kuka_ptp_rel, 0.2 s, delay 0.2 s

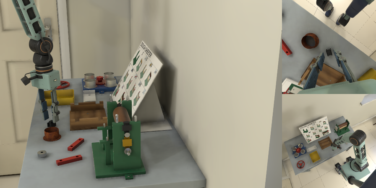R joints -6 30 13 134 -18 16 -16, 367 112 54, 4 4 -100, -76 65 0, 40. Torso joints 403. Base. Camera 477 -1395 658, 15 93 -33, 99 -16 -1

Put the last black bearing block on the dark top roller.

PTP_REL {A1 -0.17, A2 0.44, A3 -0.19, A4 -0.14, A5 -0.11, A6 -0.25, A7 0.08}
GRIP(0.0)
